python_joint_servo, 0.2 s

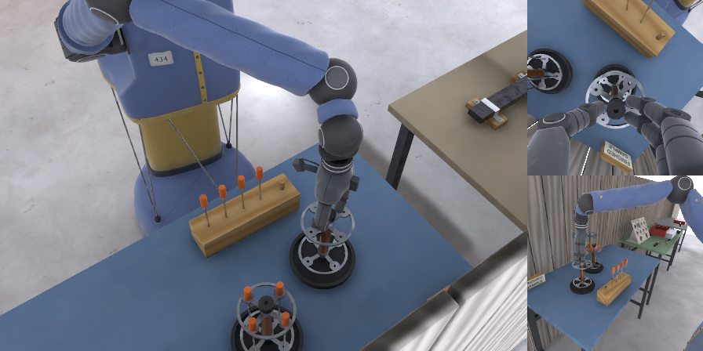R joints 136 -7 -132 73 -57 57 35, 835 156 217, -1 1 -100, -69 72 1, 32, tips 0 -28 177, 15 27 178, -15 27 178. Torso joints 496. Base. Camera 1383 -193 1214, -56 20 -80, 36 93 -1
arm.servo_j([2.369, -0.120, -2.309, 1.267, -0.989, 0.998, 0.616])
arm.gripper.move(0.032)
arm.move_thumb(0.000, -0.028, 0.177)
arm.move_index(0.015, 0.027, 0.178)
arm.move_middle(-0.015, 0.027, 0.178)
torso.move(0.496)
base.move(0.000, 0.000, 0.000)

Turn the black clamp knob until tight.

arm.servo_j([2.406, -0.138, -2.385, 1.293, -0.836, 1.041, 0.244])
arm.move_index(0.015, 0.026, 0.178)
